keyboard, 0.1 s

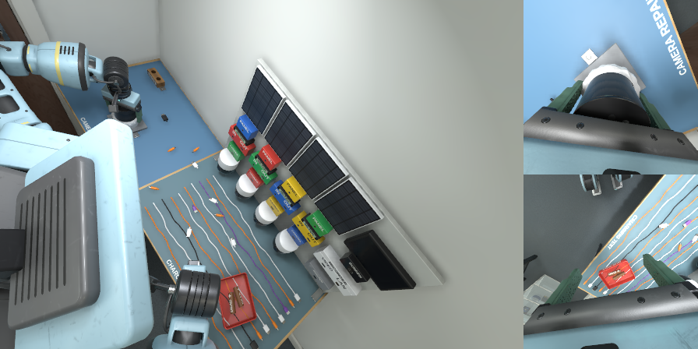R 45 690 14, 0 100 0, -2 0 100, 110. L -256 881 646, 0 100 2, -97 0 24, 94. Base. Camera 940, 28 84 45, 95 -32 0

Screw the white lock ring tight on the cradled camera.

L> q1 z11
